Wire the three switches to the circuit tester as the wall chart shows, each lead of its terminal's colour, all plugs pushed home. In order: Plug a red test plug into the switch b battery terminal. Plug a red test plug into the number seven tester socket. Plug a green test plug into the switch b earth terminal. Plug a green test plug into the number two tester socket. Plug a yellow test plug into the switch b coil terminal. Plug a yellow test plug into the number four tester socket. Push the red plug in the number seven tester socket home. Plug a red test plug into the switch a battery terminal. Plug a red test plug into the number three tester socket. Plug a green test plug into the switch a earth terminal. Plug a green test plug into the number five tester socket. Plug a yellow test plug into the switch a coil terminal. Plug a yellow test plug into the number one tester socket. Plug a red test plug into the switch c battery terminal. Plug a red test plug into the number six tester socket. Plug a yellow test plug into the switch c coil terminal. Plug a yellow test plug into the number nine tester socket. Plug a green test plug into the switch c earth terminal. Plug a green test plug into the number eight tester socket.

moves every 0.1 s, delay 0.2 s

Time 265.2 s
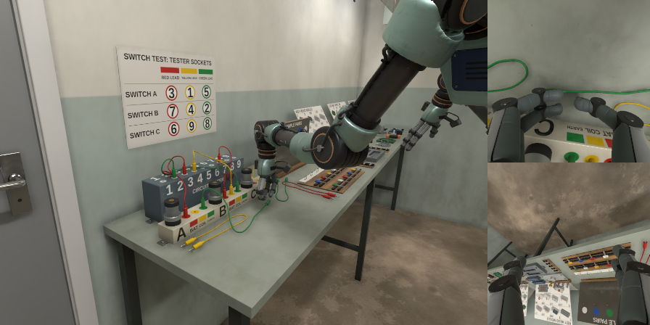C516 R658553499497589545412519456126t500425646i512574647m488574647e693550420 L517598476500600500452500412014t500516630i512485630m488485631e550538403

L502486501500521501500
L503489501500526500500
L503490502500530500500
L503492502500531500500
L503493502500532500500
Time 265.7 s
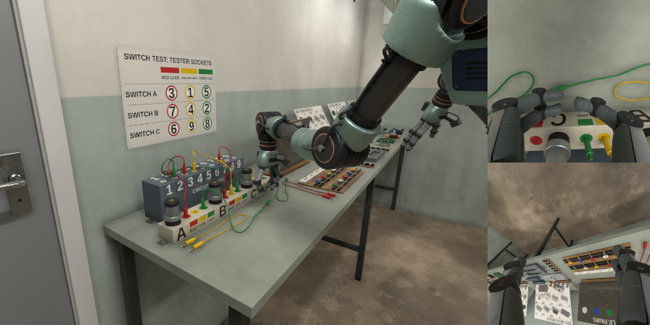C516 R658553499497589545412519456126t500425646i512574647m488574647e693550420 L518592476500600500425500434014t500516630i512485630m488485631e551538404

L503494502500532500500
L503494503500532500500
L502496503500531500500
L502499503500530500500
L501502503500528500500
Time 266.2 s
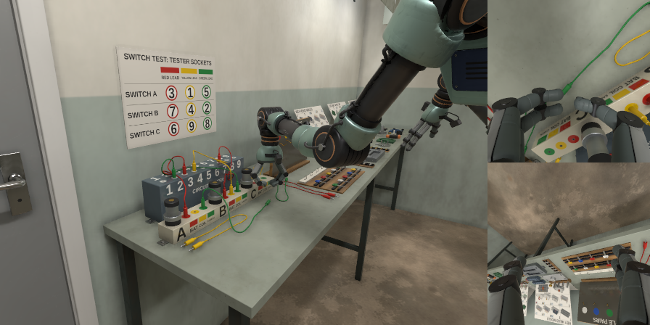C516 R658553499497589545412519456126t500425646i512574647m488574647e693550420 L520589478500600501401500487014t500516630i512485630m488485631e552537405

L500505504500525500500
L499511505500520500500
L499515505500515500500
L499516502500508500500
L500514500
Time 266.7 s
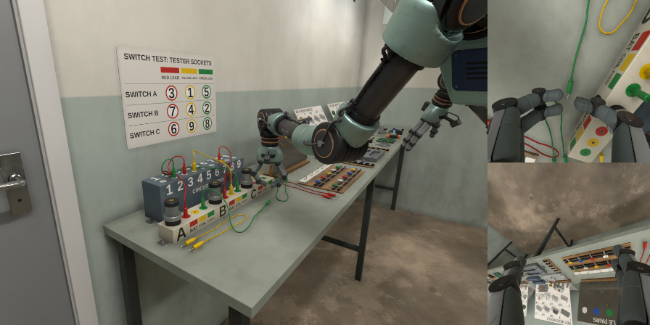C516 R658553499497589545412519456126t500425646i512574647m488574647e693550420 L520594481500600500406500534014t500516630i512485630m488485631e551535408

L500507499
hold
hold
hold
hold
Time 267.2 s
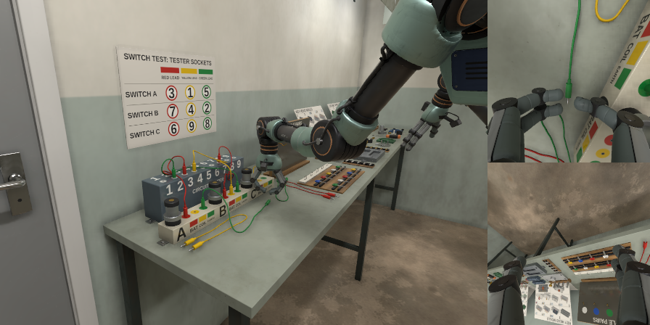C516 R658553499497589545412519456126t500425646i512574647m488574647e693550420 L520597481500600500407500536014t500516630i512485630m488485631e551535408

L501509498500501500500
L501517497500502500500
L501520497
L500517498
L500513499
L500508499
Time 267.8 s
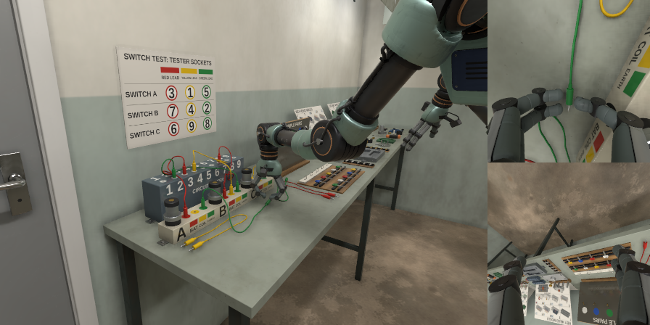C516 R658553499497589545412519456126t500425646i512574647m488574647e693550420 L520605481500600500407500538014t500516630i512485630m488485631e551535409

L501504499
L501502499
hold
hold
hold
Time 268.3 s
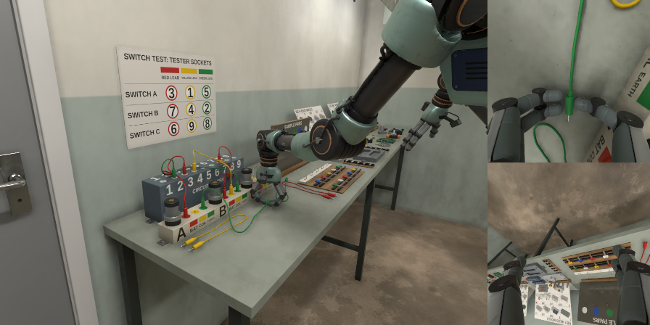C516 R658553499497589545412519456126t500425646i512574647m488574647e693550420 L520608481500600500407500538014t500516630i512485630m488485631e551534409

Lt500495500i500505501m500505500
hold
Lt500495500i500505500m500505500
Lt500500499i500501499m500501499
Lt500499497i500502498m500502498
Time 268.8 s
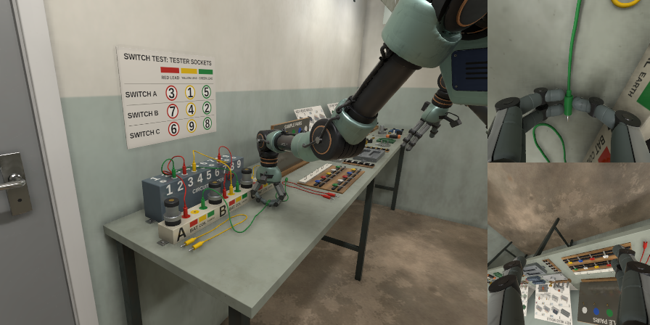C516 R658553499497589545412519456126t500425646i512574647m488574647e693550420 L520608481500600500407500538007t500513630i512488631m488488631e551534409

Lt500496496i500503497m500504497
Lt500495497i500504498
hold
hold
hold
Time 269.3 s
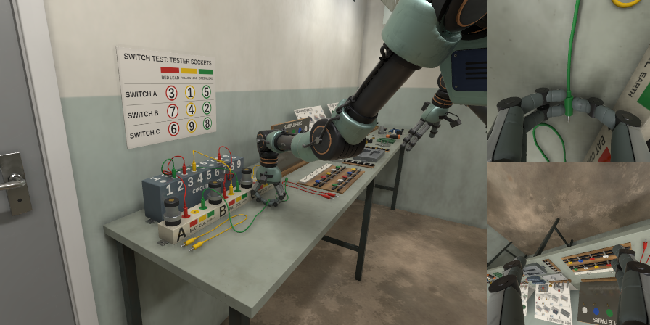C516 R658553499497589545412519456126t500425646i512574647m488574647e693550420 L520608481500600500407500538006t500512629i512489630m488489630e551534409

L500498499
L500496499m500504499
L500493499
L500490499
L500487499
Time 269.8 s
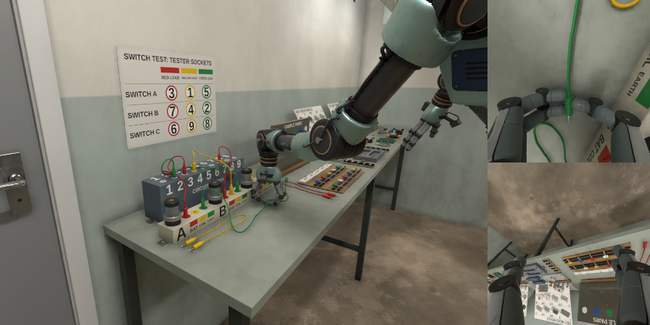C516 R658553499497589545412519456126t500425646i512574647m488574647e693550420 L520607481500600500407500538006t500512629i512489630m488489630e551535409

L500485499
L501487499
L501493499
hold
hold
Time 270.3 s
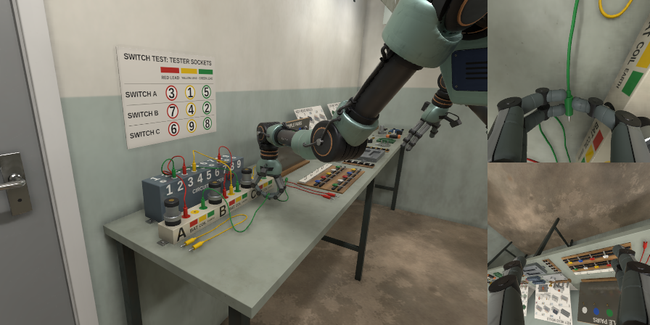C516 R658553499497589545412519456126t500425646i512574647m488574647e693550420 L520601481500600500407500538006t500512629i512489630m488489631e551535408

L502487498500497499500t500494497i500505498m500505497
L504473498500494498500t500489494i500509496m500509495
L507464501500488494500t500485491i500512494m500512493
L508461505500481490500t500486490i500512493m500512493
L507459510500477488500t500486491i500513493m500513493
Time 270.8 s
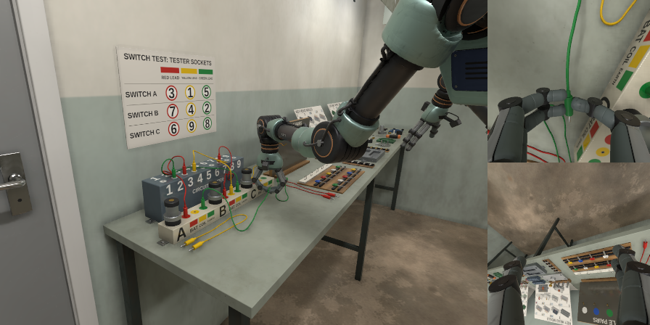C516 R658553499497589545412519456126t500425646i512574647m488574647e693550420 L522592481504600500404504529004t500511629i512490630m488490630e551535408

L506458515500475486500
L506459517499474484500
L504461518498473483500t500486490
L503464518498473483500
L502467517499473483500
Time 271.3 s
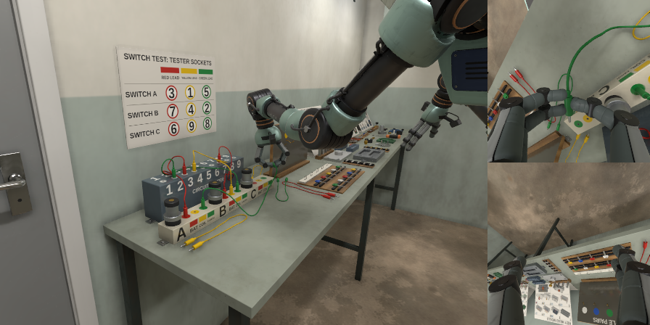C516 R658553499497589545412519456126t500425646i512574647m488574647e693550420 L526569490532595507408532478003t500511629i512490631m488490630e543527414

L501471515498473483500
L498475513498473483500
L495481509498473482500
L492486505498474482500
L488489501497474481500
